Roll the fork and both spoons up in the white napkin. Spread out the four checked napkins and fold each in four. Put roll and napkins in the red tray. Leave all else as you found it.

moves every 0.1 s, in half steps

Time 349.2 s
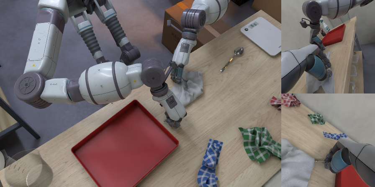C561 R528732350498600503562504421000t521546653i530564654m507559649e400699363 L536732405495598479524521595012t522458653i530426655m506425655e609713533

L500504496510500497500t500503501
L500504496512500497500
L500504496514500497500
L502506496514500497500t499503500
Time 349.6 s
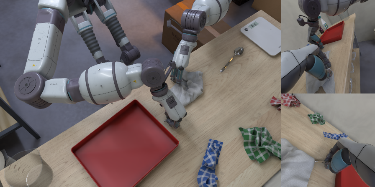C561 R528732350498600503562504421000t521546653i530564654m507559649e400699363 L536732404497599488525513596011t522457654i530426655m506425655e609711527

L502504498512500497500
L502504498510500497500t498504500m500501500
L500504498506500497500
L500504498504500498500
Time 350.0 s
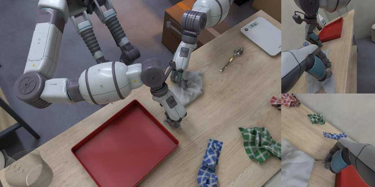C561 R528732350498600503562503421000t521546653i530564654m507559650e400699363 L536733404499600495525505597013t522459653i530426655m506426655e608709523

hold
L502502500
Rt495532485
Lt499502501
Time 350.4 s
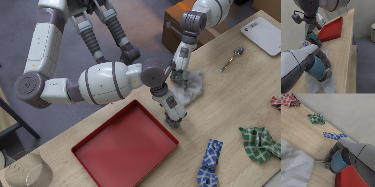C561 R528732350498600502562503421000t521546653i530564654m507559650e400699363 L537733404499600496525504597013t521459653i530426655m506427654e608709522

Lt499501501
Lm500499500
L500504496t499501500
L501504494
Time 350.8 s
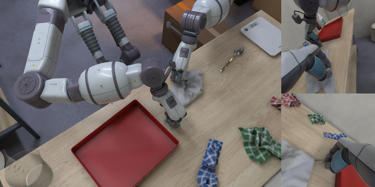C561 R528732350498600503562503421000t521546653i530564654m507559650e400699363 L536732404499600496525504597013t521460654i530427655m506426654e608709522

L501504492t499500500i500499500
L501504492
L501504490t500498499
L499504490
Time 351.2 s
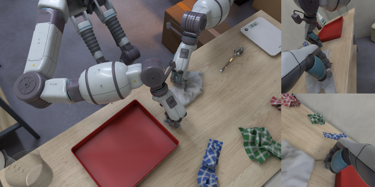C561 R528732350498600502562503421000t521546653i530564654m507560650e400699363 L537732403499600496525504597013t521461654i530428654m506427654e608709521

L499504488t500497499m501498500
L499502490i500497501m501498501
L499502490i500496501m500497501
L499502492i500495501m500496502
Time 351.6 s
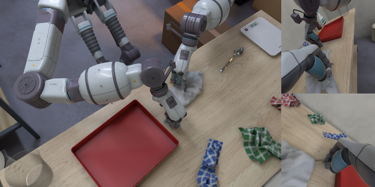C561 R528732350498600502562503421000t520546653i530564654m507560650e400699363 L536733401499600496525504597009t521458653i530429654m507428653e608709519

Rt497532485
Li500494501m499495502
L500504496t500500501i500494502m499495503
Li500494502m499495503
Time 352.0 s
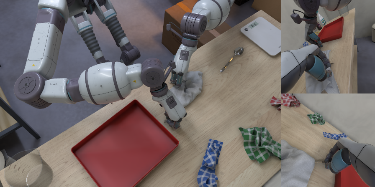C561 R528732349498600502562503421000t520547653i530564654m507560650e400699363 L536733400499600496525504597010t521458653i530427654m506427654e608709519

L500504496m499495502
L500504496t500501500i500494502m499494502
hold
L500504496t501501499m500494502
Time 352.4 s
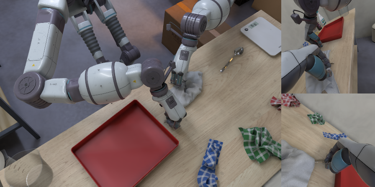C561 R528732349498600502562503421000t519547653i530564654m507561650e400699363 L536732400499600496525504597011t521458654i530426655m505426654e608709519

L501504494i501494501
Rt499532486 L501504492
L499504490
L499504490
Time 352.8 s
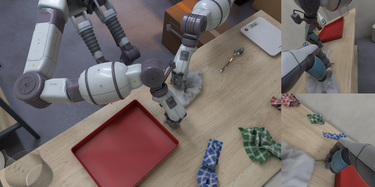C561 R528732349498600502562503421000t519547653i530564654m507561650e399699363 L536732400499600496525505597012t522459653i530427654m506427654e607709518

L499504488i500493501
L499506488t500499500i500498500m500497501
L499506488t500495499i500501500m500499500
L499506488t500492498i500503500m500500501
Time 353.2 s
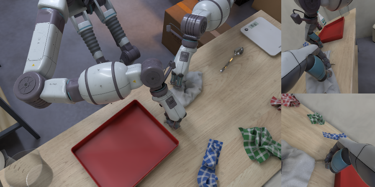C561 R528732349498600502562503421000t519547653i530564655m507561650e399699363 L536732398499600496525504597007t522457653i530430653m506430652e607709517

L499504488t500493498m500499501
L499504488
L501504490t500499500
Rt501531486m501484490 L501504492t500501501i500495502m500495503
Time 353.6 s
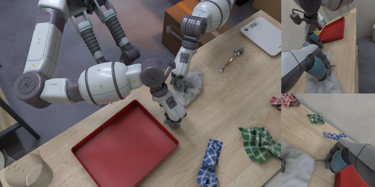C561 R528732349498600502562503421000t519547653i530564655m507561651e399699363 L536732397499600496525504597000t521453652i530435652m506434651e607709515

L501506492t500501501
Le500496498
hold
L500506496t500501500
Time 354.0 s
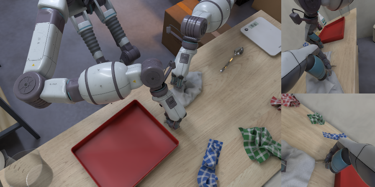C561 R528732349498600502562503421000t519547653i530565655m506561650e399699364 L536732396499600496525504597000t521455653i530436651m507435651e607708515

hold
Li500493503
hold
L501506494
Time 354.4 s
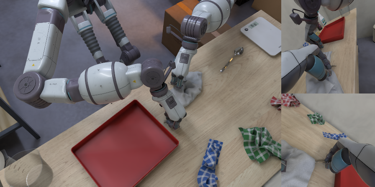C561 R528732349498600502562503421000t519547653i530565655m506561650e399699364 L536732396499600496525504597000t521456653i530436652m507435651e607708515

Lt500501500
L501506492
Rt503531486 L501508488
L499508486
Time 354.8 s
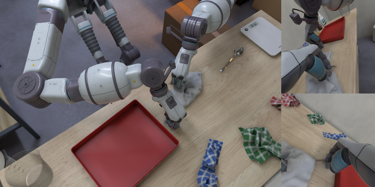C561 R528731349498600502562503421000t519547653i530565655m506561650e399699364 L536732395499600496525504597000t521456653i529438651m507435650e607708514

L499508488
L499510488m499493504
L499510486
L499510486
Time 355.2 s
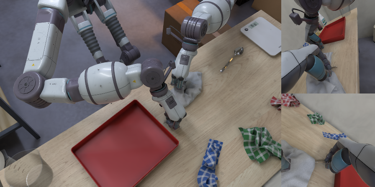C561 R528731349498600502562503421000t519548652i530565655m506561650e399699364 L536731394499600496525504597000t521457653i529440650m506436650e606708513

L499512488
L501512490
L501514492
hold
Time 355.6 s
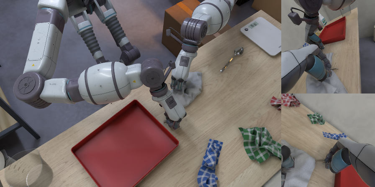C561 R528732349498600502562503421000t519547652i530565655m506561650e399699364 L536732392499600496525504597002t521457653i530430654m506439648e606709511

Rt504530487 L500510496
hold
hold
hold
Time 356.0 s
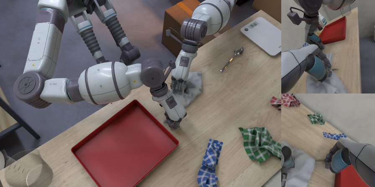C561 R528732349498600502562503421000t519547653i530565655m506561650e399699364 L536732392499600496525504597002t521457653i530430654m506439648e606709511

hold
hold
hold
hold
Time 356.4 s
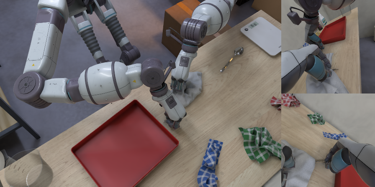C561 R528732350498600502562503421000t519547653i530565655m506561650e399699364 L536732392500600496525504597002t521457653i530430654m506439648e606709511

hold
hold
hold
hold
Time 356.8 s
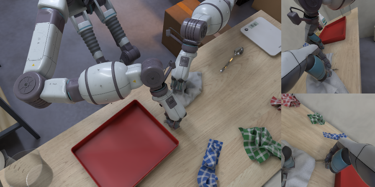C561 R528732350498600502562503421000t519547653i530565655m506561650e399699364 L536732392500600496525504597002t521457653i530430654m506439648e606709511

hold
Rt505530487
hold
hold
